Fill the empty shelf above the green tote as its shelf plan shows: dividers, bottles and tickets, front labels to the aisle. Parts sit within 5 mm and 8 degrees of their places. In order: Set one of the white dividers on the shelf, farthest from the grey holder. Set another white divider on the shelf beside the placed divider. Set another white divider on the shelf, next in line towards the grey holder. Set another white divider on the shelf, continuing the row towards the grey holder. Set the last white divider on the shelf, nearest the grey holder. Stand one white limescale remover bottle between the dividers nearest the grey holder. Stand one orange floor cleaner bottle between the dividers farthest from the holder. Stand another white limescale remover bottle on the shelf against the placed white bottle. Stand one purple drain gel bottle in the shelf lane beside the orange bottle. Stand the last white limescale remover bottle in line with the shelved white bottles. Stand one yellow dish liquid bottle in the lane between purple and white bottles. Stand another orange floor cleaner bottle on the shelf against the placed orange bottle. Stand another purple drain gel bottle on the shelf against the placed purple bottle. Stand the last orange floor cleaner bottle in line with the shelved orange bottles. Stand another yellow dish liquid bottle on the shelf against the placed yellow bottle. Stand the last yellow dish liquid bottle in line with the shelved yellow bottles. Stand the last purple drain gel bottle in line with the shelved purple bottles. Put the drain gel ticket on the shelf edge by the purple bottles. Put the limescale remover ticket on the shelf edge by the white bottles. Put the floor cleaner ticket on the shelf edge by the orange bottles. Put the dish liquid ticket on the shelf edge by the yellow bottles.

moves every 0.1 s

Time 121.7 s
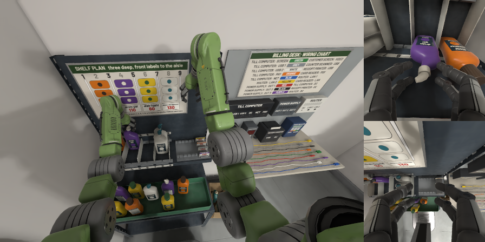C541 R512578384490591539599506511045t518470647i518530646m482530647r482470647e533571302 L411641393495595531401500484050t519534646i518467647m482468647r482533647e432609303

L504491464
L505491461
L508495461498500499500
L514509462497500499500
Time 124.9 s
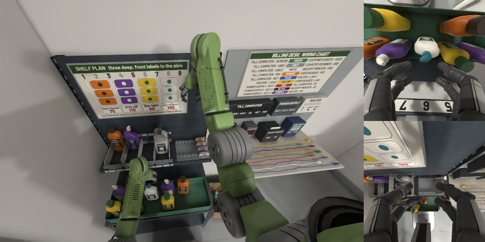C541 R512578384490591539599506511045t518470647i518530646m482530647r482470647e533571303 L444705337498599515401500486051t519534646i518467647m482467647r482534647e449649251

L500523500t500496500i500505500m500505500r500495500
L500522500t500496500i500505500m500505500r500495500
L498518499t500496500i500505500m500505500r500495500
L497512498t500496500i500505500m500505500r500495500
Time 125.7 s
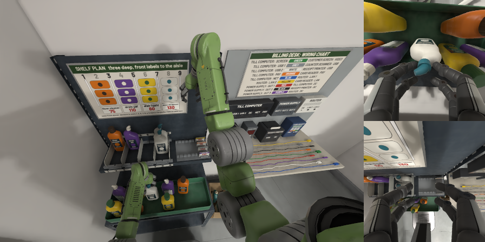C541 R512578384490591539599506511045t518470647i518530646m482530647r482470647e533571303 L443716337498599515401500486030t519524646i518478647m482478647r482522647e448650250

Lt500496500i500505500m500505500r500495500
Lt500496500i500500499m500505500r500495500
Lt500499501i500499500m500505500r500495500
Lt500501500m500505500r500495500
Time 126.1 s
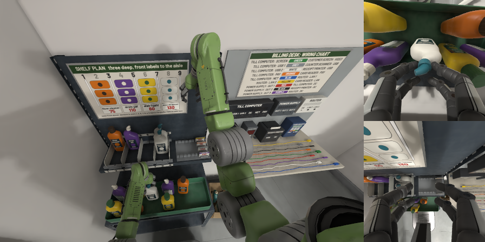C541 R512578384490591539599506511045t518470647i518530646m482530647r482470647e532571303 L443716337498599515401500486025t519520647i518479647m482485647r482515647e448650250

Lm500505500r500495500
Lm500505500r500495500
Lm500505500r500494500
Lm500505500r500494500
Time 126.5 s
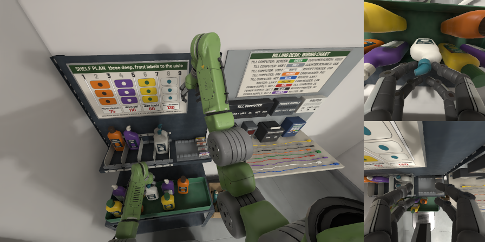C541 R512578384490591539599506511045t518470647i518530646m482530647r482470647e533571303 L443716337498599515401500486026t519521646i518479647m482491647r482510647e448650250

Lm500505500r500494500
Lt500491497i500514495m500512494r500488494
Lt500498500i500503499m500503499r500497499
Lt500499500i500504499m500505498r500495498
Lt500490496i500516494m500517491r500482491
Lt500480492i500529487m500529483r500470482
Lt500477489i500533483m500533478r500467477
Lt500478490r500467478
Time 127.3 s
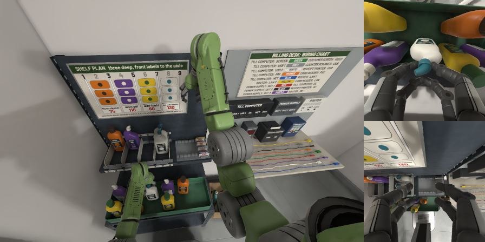C541 R512578384490591539599506511045t518470647i518530646m482530647r482470647e533571303 L443716337498599515401500486020t519518646i518482646m482495646r482504646e448650250

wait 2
L500498499
L500495499
L500489499
L500479500
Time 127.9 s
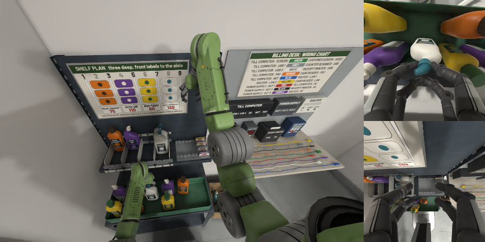C541 R512578384490591539599506511045t518470647i518530646m482530647r482470647e533571303 L443715337498599515401500486020t519518646i518482646m482495646r482504646e448650250

L501467501
L502455502500501500500
L504446504
L505441506
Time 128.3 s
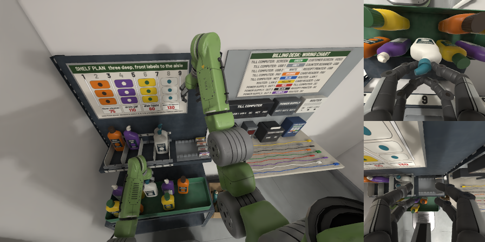C541 R512578384490591539599506511045t518470647i518530646m482530647r482470647e533571303 L444698338498599516401500487020t519518646i518482646m482495646r482504646e449648251

L507437509
L509435510499500501500
L511435511
L513437512499500500500
